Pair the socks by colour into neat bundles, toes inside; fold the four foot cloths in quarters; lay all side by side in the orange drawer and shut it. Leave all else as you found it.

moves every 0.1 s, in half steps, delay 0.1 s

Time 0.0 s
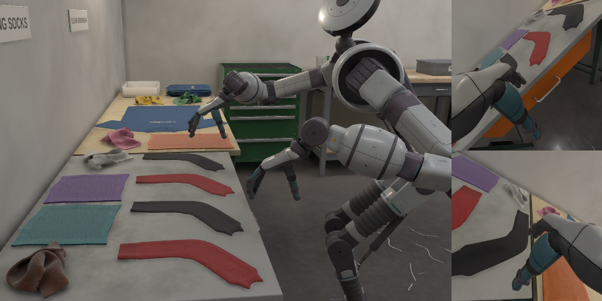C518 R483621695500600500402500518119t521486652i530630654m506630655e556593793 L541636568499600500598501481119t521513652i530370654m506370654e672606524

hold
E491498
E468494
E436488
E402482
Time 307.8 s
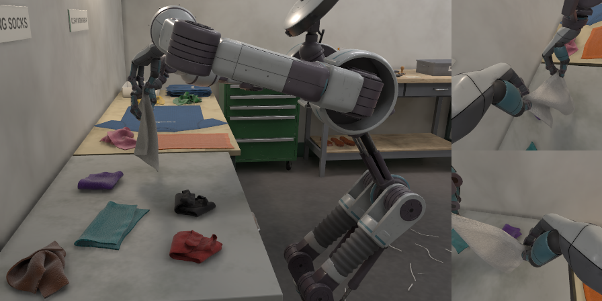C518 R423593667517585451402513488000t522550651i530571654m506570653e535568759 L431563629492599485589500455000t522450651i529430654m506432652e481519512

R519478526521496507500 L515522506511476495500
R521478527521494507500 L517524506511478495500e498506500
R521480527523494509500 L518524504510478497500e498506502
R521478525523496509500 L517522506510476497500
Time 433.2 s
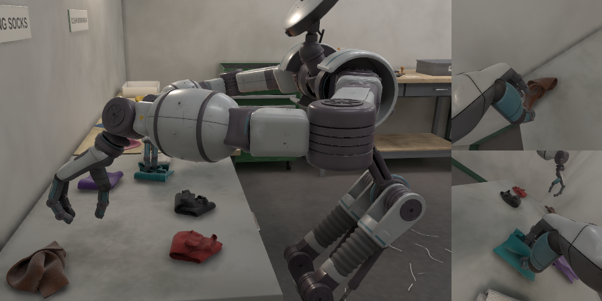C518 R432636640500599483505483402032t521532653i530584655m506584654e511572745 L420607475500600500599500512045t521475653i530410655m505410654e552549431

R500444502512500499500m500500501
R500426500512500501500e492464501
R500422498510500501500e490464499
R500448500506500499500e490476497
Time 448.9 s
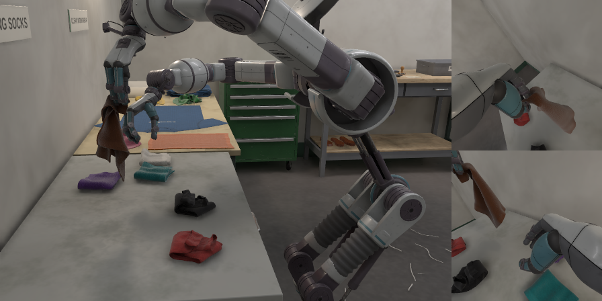C518 R431600613526582449411500454040t521528653i530588655m506588655e508559745 L430554542500600500515500599004t516454652i529431654m506428653e508491483

R498496496 L500498500500512500500
R498496496496502498500 L500498500500514500500
R498496496 L500500500500514500500
R498496496496502500500 L500502498500516500500
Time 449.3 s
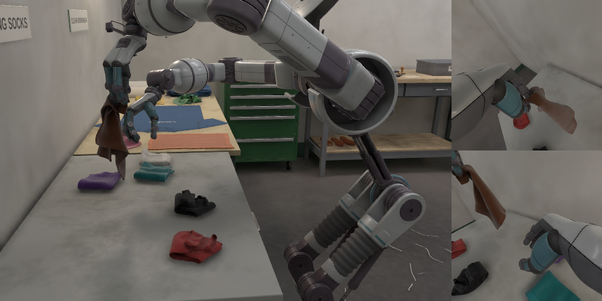C518 R431599612527580447410500455040t521528653i530588655m506588655e508559745 L430554542500600500524500597004t517454652i529431654m506428653e509492481

R497494496496502500500 L500500498502516500500
R498496496496502498500 L500500500502518500500
R499494494496502498500 L500500500500522500500
R499494494496502498500 L502500500500522500500t507478492
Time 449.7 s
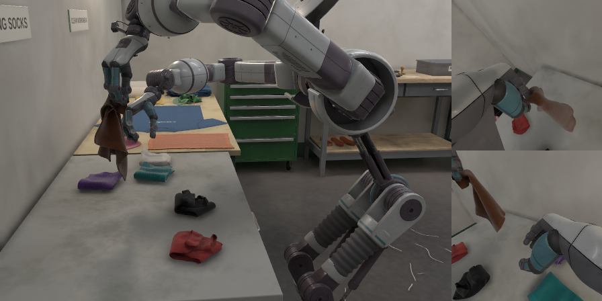C518 R430598611527579444410500457040t521528653i530588655m506588655e508559745 L430554542500600500537500593004t517454652i529431654m506429653e511493477

R497494494496502498500 L502500502502524500500e517500480
R497494494496502498500 L502502502502528500500
R497494494494502499500 L502502500500530502500
R497494494494502499500 L504502500500530502500
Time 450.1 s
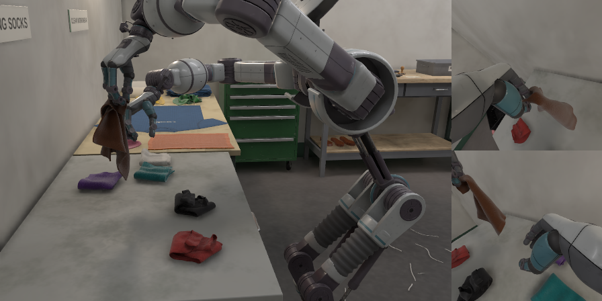C518 R429597609527577442409500458040t521528653i530588655m506588655e507560745 L430554542500600500554500584004t518454652i529431654m506429653e514494473

R497494494494502497500 L504500502502532500500
R499494494494504497500 L504502502502534500500e521510472
R499494492494504497500 L504502500500534500500
R497492492494502497500 L504502500500534500500e514530465
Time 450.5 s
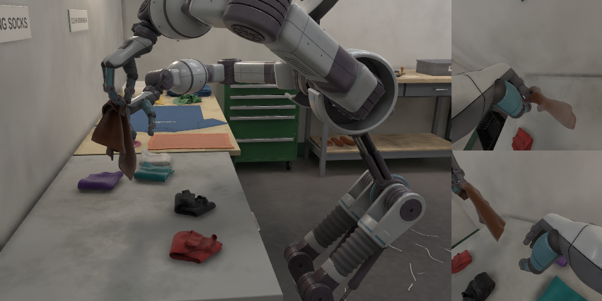C518 R429595608527574438408500460040t521528653i530588655m506588655e507560744 L431554542500600500573500569004t519454652i529430654m506429653e519496467

R497492492494502497500 L504502502502536500500e509546463
R495494491494504497500 L502504500502536500500
R497494492494504497500 L504504500502536500500
R497492492494502497500 L505500505502538500500
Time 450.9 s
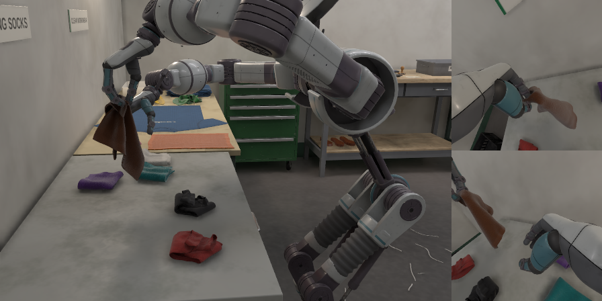C518 R428593606527570434407500462040t521528653i530588655m506588655e507561744 L431555543500600500588500547004t520454652i529430654m506430653e522504459

R497492492492502497500 L505502505502538500500
R497492492492502497500 L504502502502536500500
R497492492494504497500 L504504500500536500500i500515494
R497492494494504497500 L504502500500536500500e521518476
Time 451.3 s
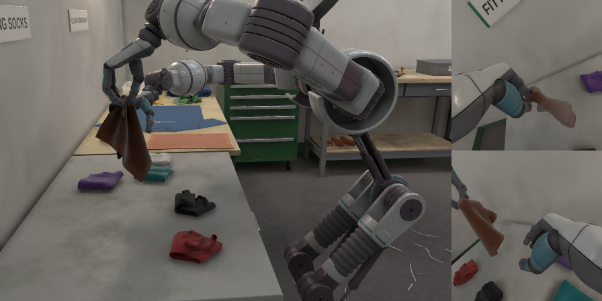C518 R428591604528566430407500463040t521528653i530588655m506588655e506561743 L432555543500600500598500521004t520454652i529430654m506430653e526509454

R497492494494502499500 L504502502502536500500
R497492494494502499500 L504500502502534500500
R497494492494502497500 L504502502502534498500
R497496492494504497500 L502502500502532498500
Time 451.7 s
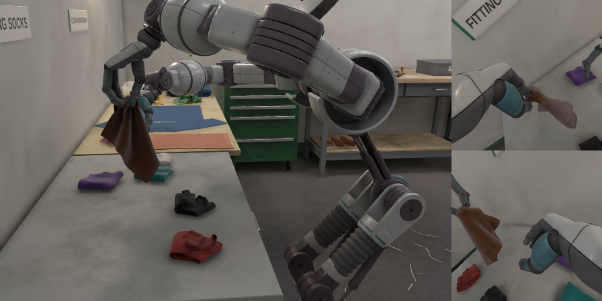C518 R427589602527563427406500465040t521528653i530588655m506588655e506562743 L433555544500600499600500494004t521454652i530430654m506430653e529513450

R497496494494504497500 L502504502502530500500e512514487
R499494494 L504502502502530500500
R498494496496502500500 L504500502500528500500
R499494494494502499500 L502500500500524500500
